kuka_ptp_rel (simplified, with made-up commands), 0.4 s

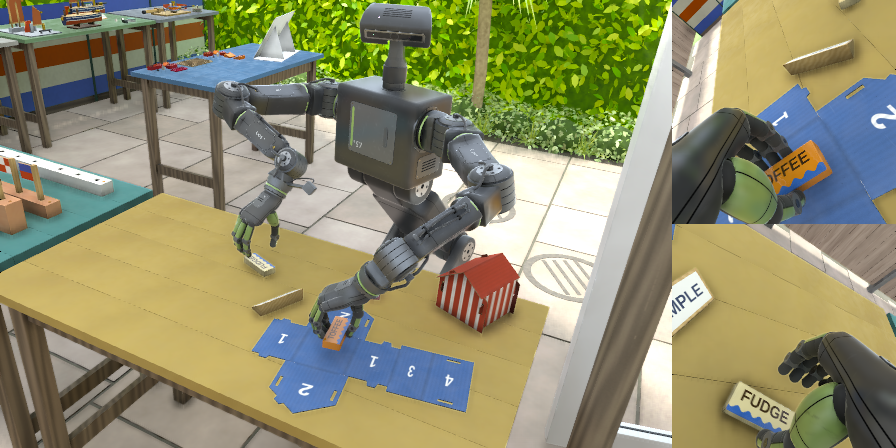R joints 97 18 -108 107 54 -78 104, 485 -10 864, 0 1 -100, 99 -10 0, 59, tips 15 10 124, 21 84 125, 4 84 125, -12 85 122, -27 87 109. L joints 91 52 -106 60 134 -60 -71, 571 343 858, 0 0 -100, -43 90 0, 32, tips 15 -24 124, 21 -71 125, 4 -71 125, -13 -70 122, -28 -68 109. Torso joints 361. Base. Camera 1270 965 1578, -65 -60 -46, -69 72 5

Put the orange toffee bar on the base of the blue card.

R: GRIP(59.9)
L: PTP_REL {A1 -4.21, A2 -0.23, A3 1.46, A4 -2.21, A5 0.55, A6 1.14, A7 -3.36}
L: GRIP(16.5)
